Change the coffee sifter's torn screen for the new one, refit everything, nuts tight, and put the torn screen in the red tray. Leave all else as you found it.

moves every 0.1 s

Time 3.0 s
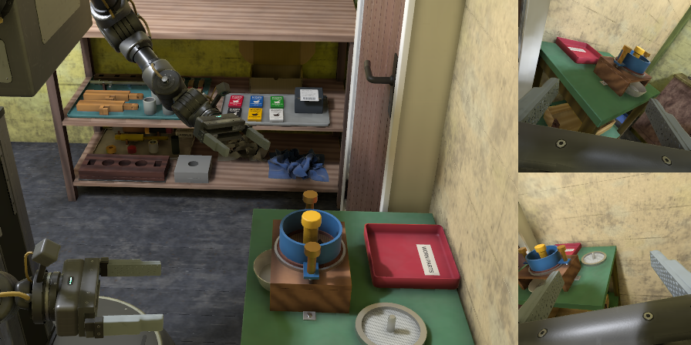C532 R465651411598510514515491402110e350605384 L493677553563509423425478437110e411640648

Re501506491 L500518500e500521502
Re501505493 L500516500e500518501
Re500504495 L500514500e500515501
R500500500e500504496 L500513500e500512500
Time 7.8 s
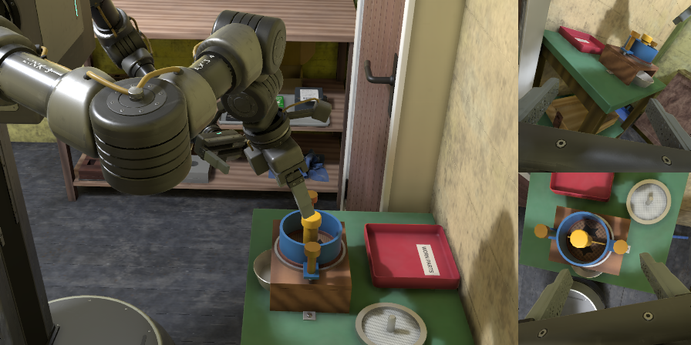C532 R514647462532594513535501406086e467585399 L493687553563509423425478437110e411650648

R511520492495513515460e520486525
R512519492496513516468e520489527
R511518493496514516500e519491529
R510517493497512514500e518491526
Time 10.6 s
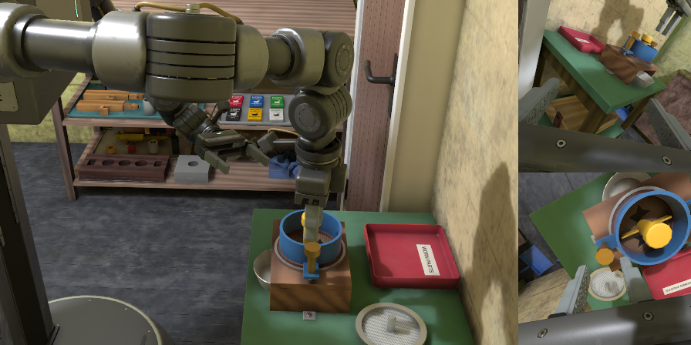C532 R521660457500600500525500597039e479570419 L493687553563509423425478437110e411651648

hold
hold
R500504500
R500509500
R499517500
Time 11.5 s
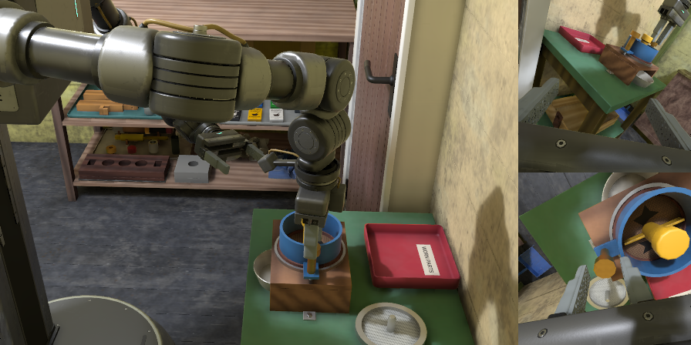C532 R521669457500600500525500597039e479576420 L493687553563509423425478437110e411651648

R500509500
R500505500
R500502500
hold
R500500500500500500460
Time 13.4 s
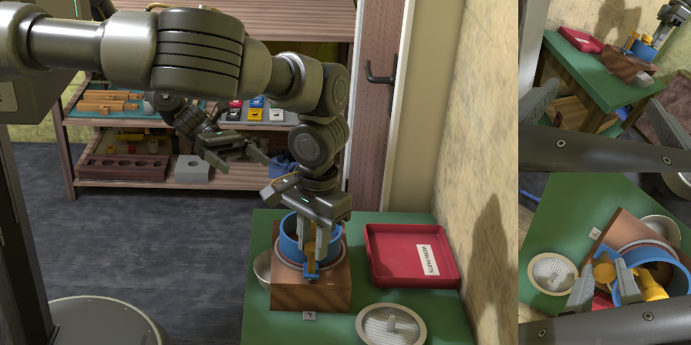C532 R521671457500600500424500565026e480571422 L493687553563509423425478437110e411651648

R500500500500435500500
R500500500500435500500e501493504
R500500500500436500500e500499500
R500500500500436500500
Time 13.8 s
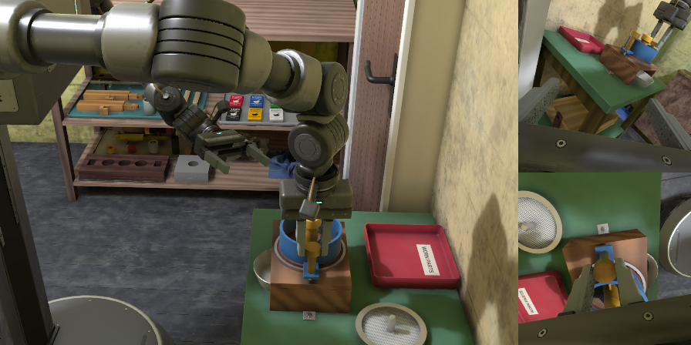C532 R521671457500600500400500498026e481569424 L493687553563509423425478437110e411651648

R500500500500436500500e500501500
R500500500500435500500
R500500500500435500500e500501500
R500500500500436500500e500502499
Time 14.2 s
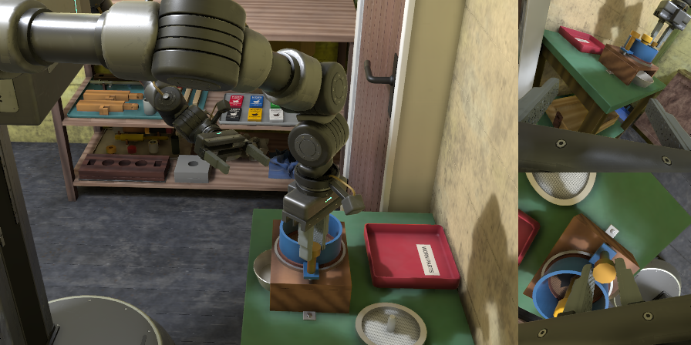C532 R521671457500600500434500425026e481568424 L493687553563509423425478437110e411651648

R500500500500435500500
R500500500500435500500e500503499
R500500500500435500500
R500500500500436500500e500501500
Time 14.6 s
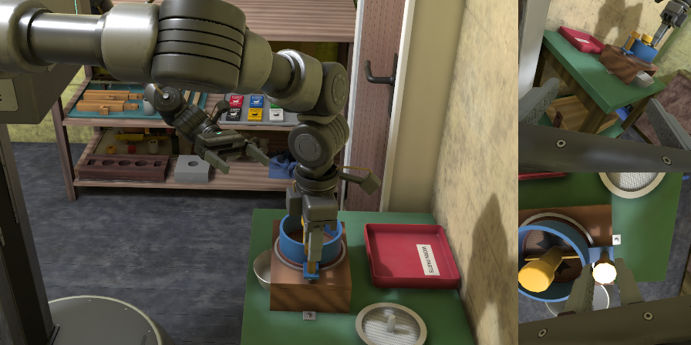C532 R521671457500600500511500401026e481569424 L493687553563509423425478437110e411650648

R500500500500435500500e500497501
R500500500500435500500e500501500
R500500500500435500500e500502499
R500500500500436500500
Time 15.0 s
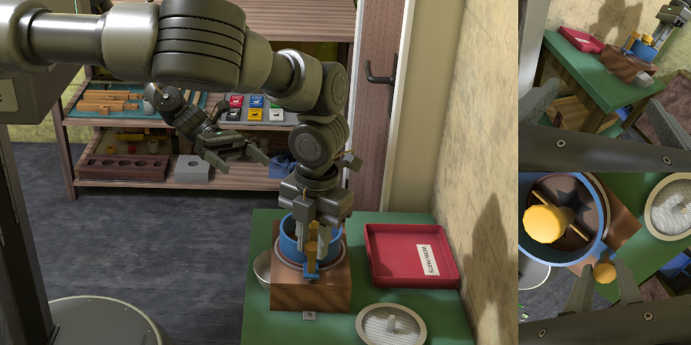C532 R521671457500600500587500450026e481568424 L493687553563509423425478437110e411651648

R500500500500435500500e500500500
R500500500500435500500e500500500
R500500500500437500500e499502497
R500500500500444500500
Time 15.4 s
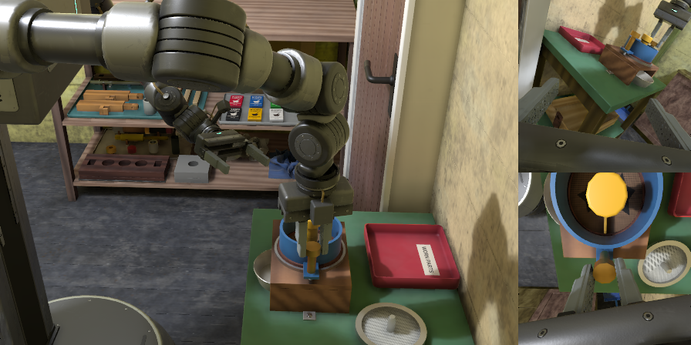C532 R521671457500600500596500529026e481568424 L493687553563509423425478437110e411651648

R500500500500455500510
R500500500500473500508
R500500500500488500500
hold
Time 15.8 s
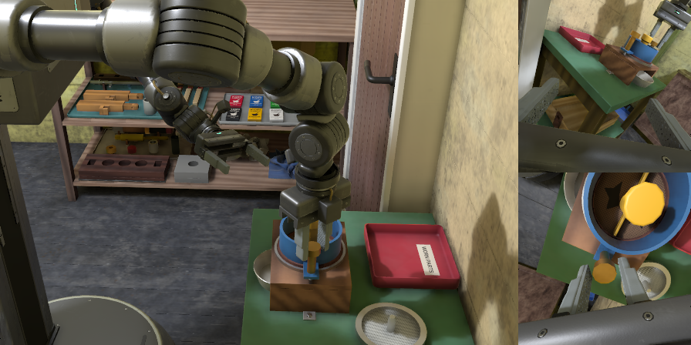C532 R521671457500600500581500559034e481567425 L493687553563509423425478437110e411651648

R500499500500503500500
R500499500500519500500
R500500500500537500500
R500500500500552500500
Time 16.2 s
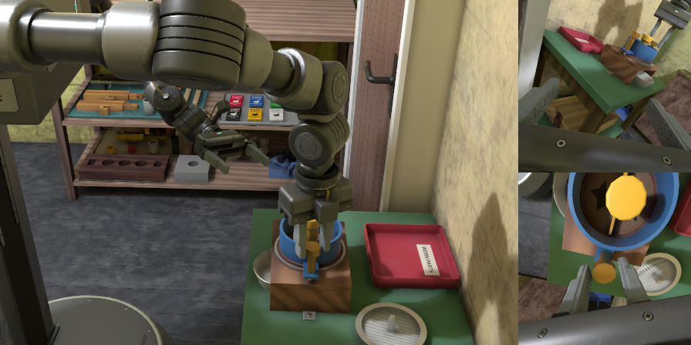C532 R521671457500600500595500532034e481568424 L493687553563509423425478437110e411651648

R500501499500561500500
R500500499500564500500
R499500500500564500500
R500499500500564500500
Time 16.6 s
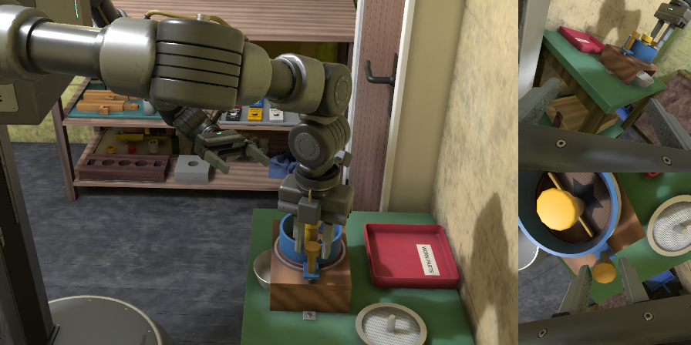C532 R521671457500600500588500453034e480573421 L493687553563509423425478437110e411651648

R500500500500565500500
R500500500500564500500
R500500500499565500500e500508499
R499500500499564500500e500501501
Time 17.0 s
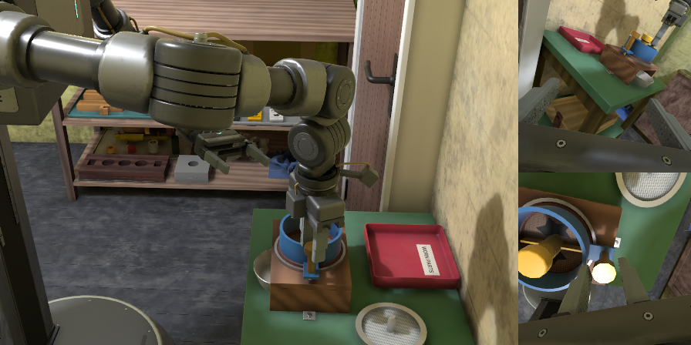C532 R521671457500600500525500403034e479578419 L493687553563509423425478437110e411651648

R500500500499565500500e502498502
R500500500500564500500e501499500
R500501500500564500500e500499501
R500499500500564500500
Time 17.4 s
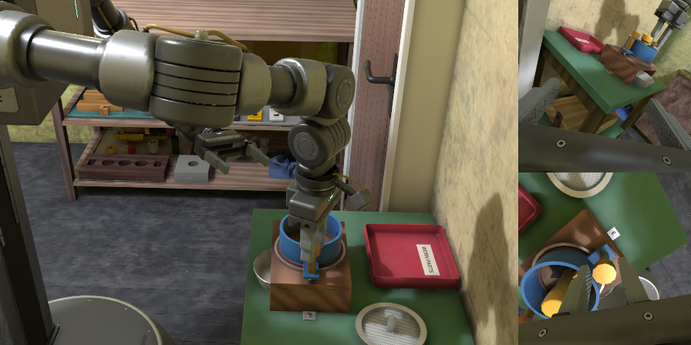C532 R521671457500600500445500417034e480578420 L493687553563509423425478437110e411651648

R500500500500565500500e499499500
R499500500500565500500
R500500500500565500500e501497500
R500500500500565500500e499500500
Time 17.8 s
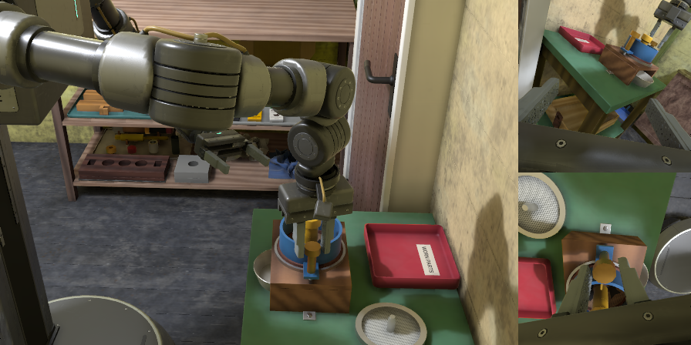C532 R521671457500600500401500485034e479579420 L493687553563509423425478437110e411651648

R500500500499565500500e502497502
R500499500500564500500e500499500
R499500500500565500500e500499501 Le500500500
R500499500500564500500e500499500
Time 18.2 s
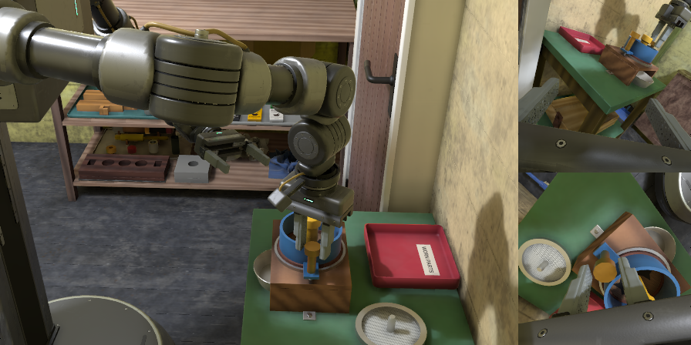C532 R521671457500600500423500563034e480577420 L493687553563509423425478437110e411650648

R499501500500564500500e501501500
R501499501500564500500e500501500 Le500500501
R500500500500563500500
R500501500500556500500
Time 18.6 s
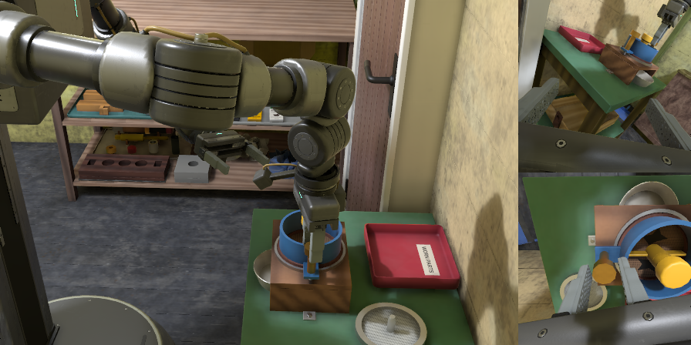C532 R521671457500600500493500600034e480579420 L493687553563509423425478437110e411651648

R500499499500544500500
R499500500500527500500
hold
R500500500
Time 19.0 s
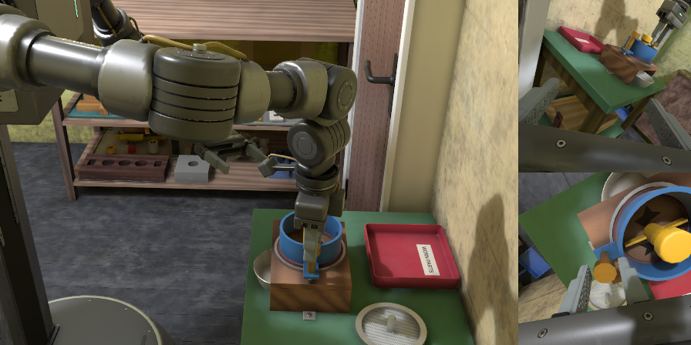C532 R521671457500600500525500597034e479581419 L493687553563509423425478437110e411651648

R500500500500500500465
hold
hold
hold
hold
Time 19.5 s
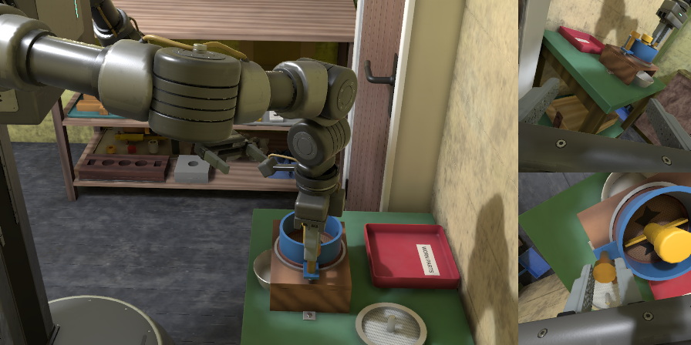C532 R521671457500600500525500597026e479581419 L493687553563509423425478437110e411651648

hold
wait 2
R500500500500481500500e502493502
R500500500500462500500
R500500500500445500500
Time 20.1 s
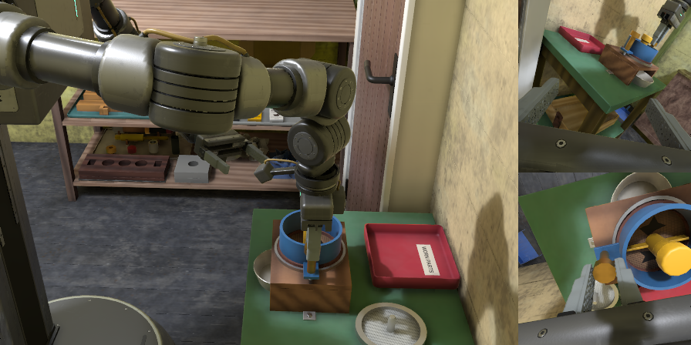C532 R521671457500600500496500600026e479579419 L493687553563509423425478437110e411651648

R500500500500440500500
R500500500500436500500e502486504
R500500500500435500500
R500500500500435500500
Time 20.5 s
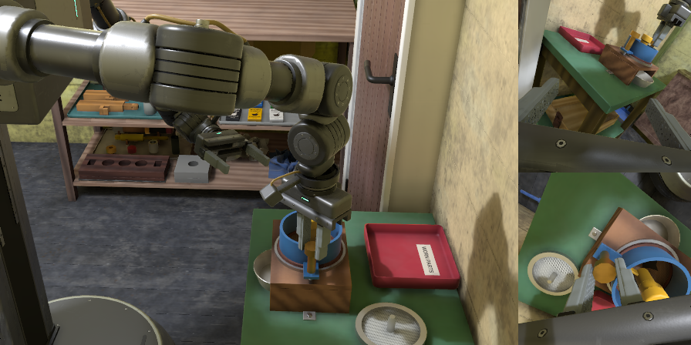C532 R521671457500600500424500565026e480575421 L493687553563509423425478437110e411651648

R500500500500436500500e502485506
R500500500500436500500
R500500500500435500500
R500500500500436500500
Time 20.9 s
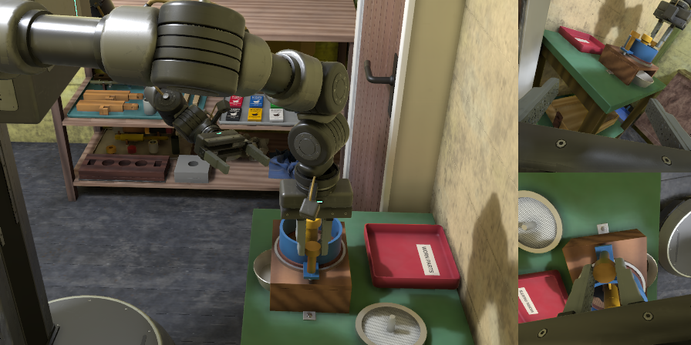C532 R521671457500600500401500487026e481570423 L493687553563509423425478437110e411650648

R500500500500436500500e501495504
R500500500500436500500e500500500
R500500500500435500500
R500500500500436500500e500501500
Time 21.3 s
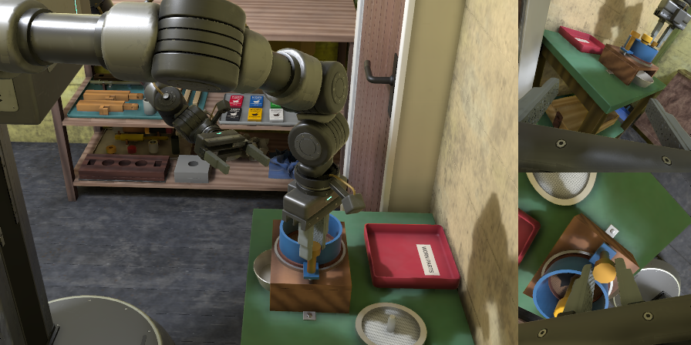C532 R521671457500600500442500418026e481568424 L493687553563509423425478437110e411651648

R500500500500436500500
R500500500500435500500e500501500
R500500500500435500500e500502499
R500500500500435500500
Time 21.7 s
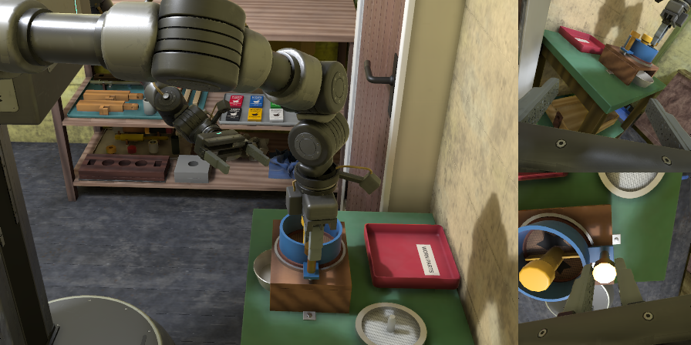C532 R521671457500600500521500402026e481568424 L493687553563509423425478437110e411651648

R500500500500435500500e500502499
R500500500500435500500
R500500500500436500500e499503497
R500500500500435500500
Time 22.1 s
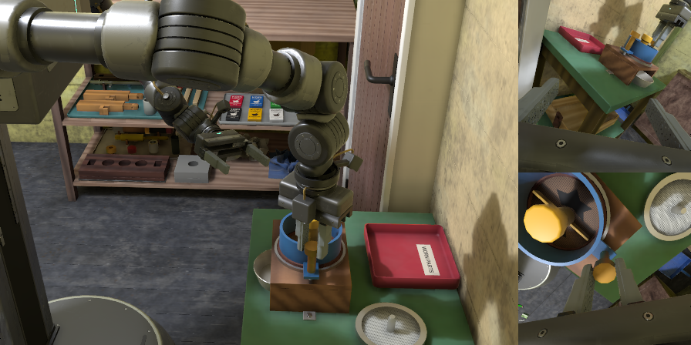C532 R521671457500600500587500450026e481568424 L493687553563509423425478437110e411650648

R500500500500435500500e500501500
R500500500500435500500e500500500
R500500500500437500500e500502499
R500500500500444500500
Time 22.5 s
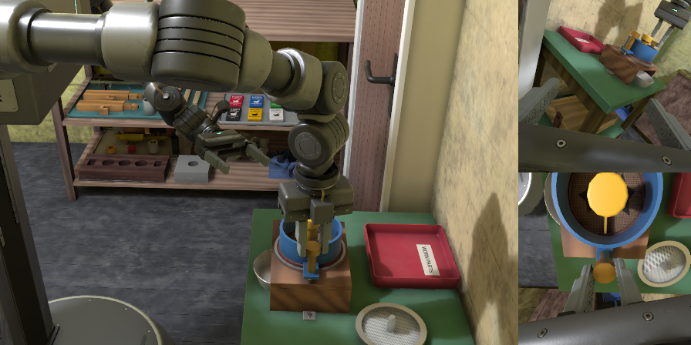C532 R521671457500600500598500521026e481568424 L493687553563509423425478437110e411651648

R500500500500456500510
R500500500500473500508
hold
hold
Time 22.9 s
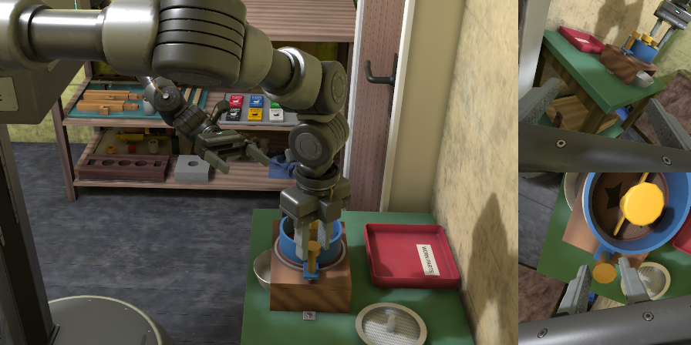C532 R521671457500600500581500558034e481567425 L493687553563509423425478437110e411651648

R500500500500503500500
R500500500500519500500
R500500500500537500500
R500500500500552500500
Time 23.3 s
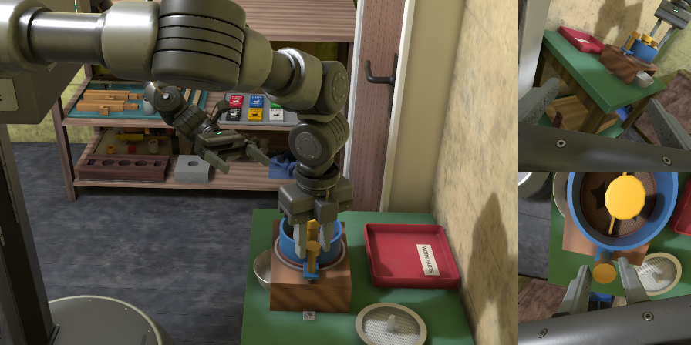C532 R521671457500600500595500532034e481568424 L493687553563509423425478437110e411651648

R500500499500560500500
R500500500500563500500
R499500500500565500500
R499500500500565500500
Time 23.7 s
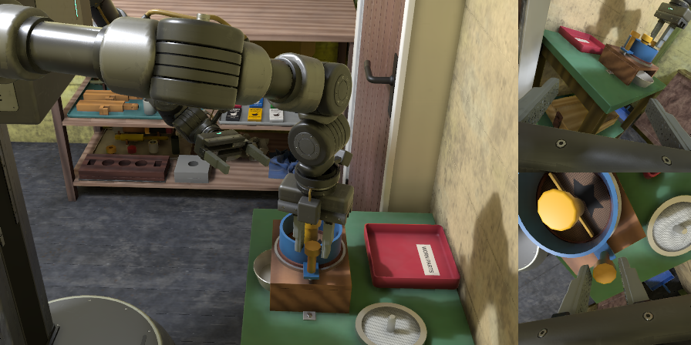C532 R521671457500600500588500453034e480573421 L493687553563509423425478437110e411651648

R500500499500565500500
R500500500500564500500e499510498 Le500500501
R500500500499564500500
R500500500499564500500e501502501
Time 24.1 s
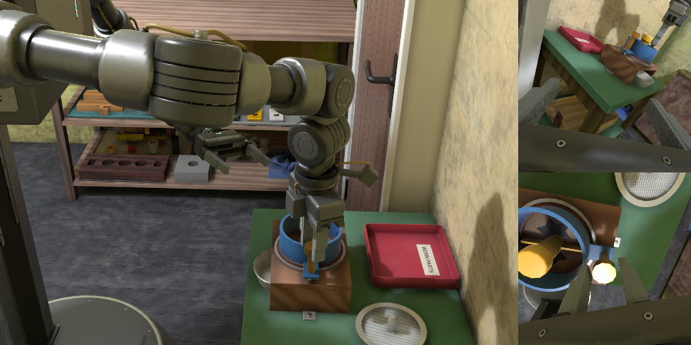C532 R521671457500600500524500403034e479578420 L493687553563509423425478437110e411651648

R500500500500564500500e501501499
R500499500500564500500e500496501
R500499500500565500500
R500500500500565500500e501499500
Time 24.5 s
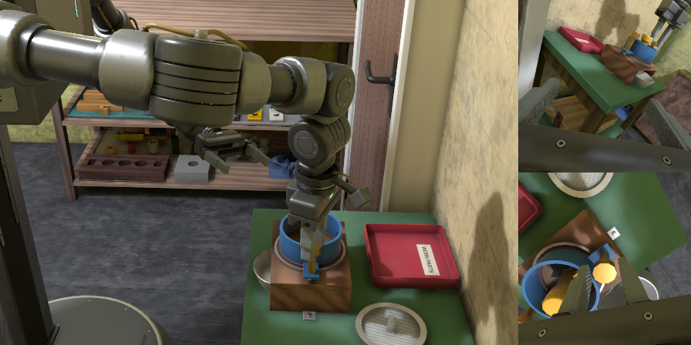C532 R521671457500600500445500417034e480578420 L493687553563509423425478437110e411651648

R500501500500565500500e501500500
R500500500500564500500e501498500
R500499501500564500500e500501500
R499500500500565500500e500500500 Le499500500
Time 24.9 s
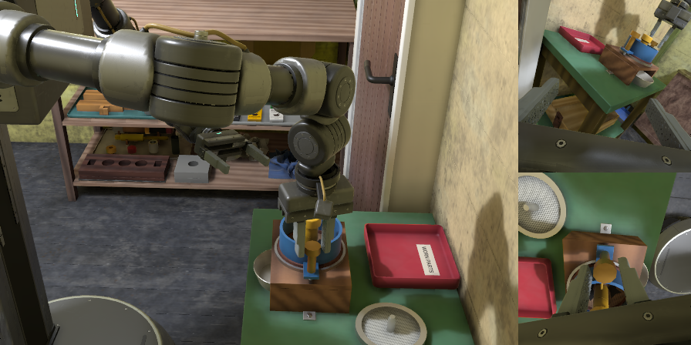C532 R521671457500600500403500474034e480578420 L493687553563509423425478437110e411651648

R500500500500565500500e501499500
R500500500500565500500e501498500
R500500500500564500500e499500500
R499500500500565500500e501500500 L500500500
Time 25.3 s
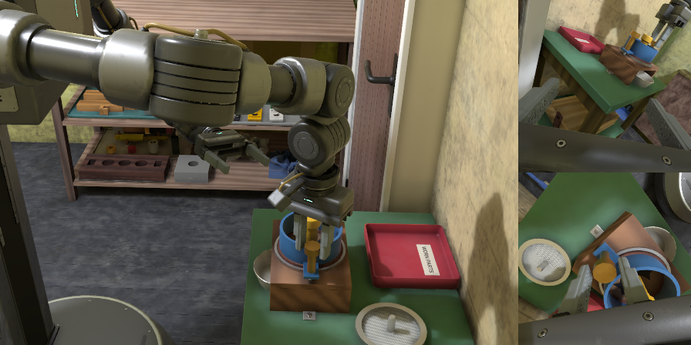C532 R521671457500600500422500563034e480577420 L493687553563509423425478437110e411651648

R499500500500564500500e500501500 Le500500500
R500500500500564500500e501499500
R500501500500563500500
R501498500500555500500
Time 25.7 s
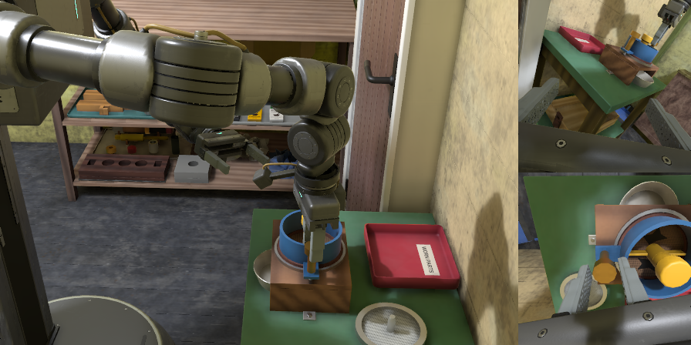C532 R521671457500600500483500599034e479578420 L493687553563509423425478437110e411651648

R500500500500545500500
R499500499500527500500
R499500500500512500500
R500500500
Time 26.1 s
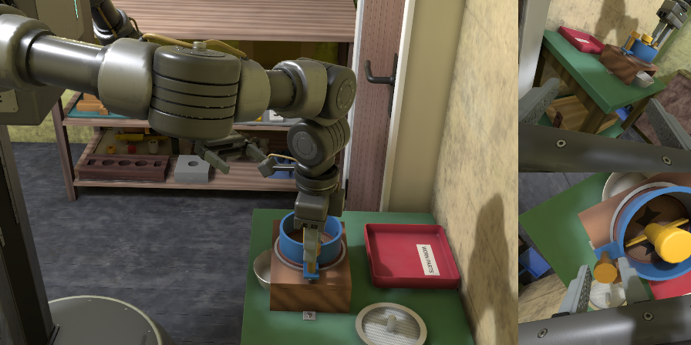C532 R521671457500600500525500597034e479581419 L493687553563509423425478437110e411651648

R500500501500500500465
R500500500
hold
hold
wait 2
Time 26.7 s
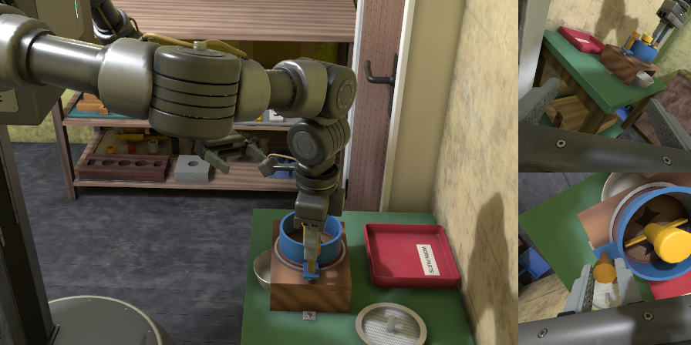C532 R521671457500600500525500597026e479581419 L493687553563509423425478437110e411651648

R500500500500481500500e501493502
R500500500500462500500
R500500500500446500500
R500500500500440500500
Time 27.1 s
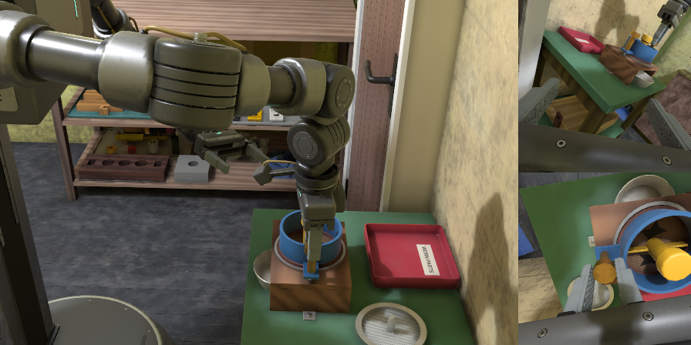C532 R521671457500600500486500599026e479578420 L493687553563509423425478437110e411651648

R500500500500436500500e502485504
R500500500500435500500
R500500500500436500500
R500500500500435500500
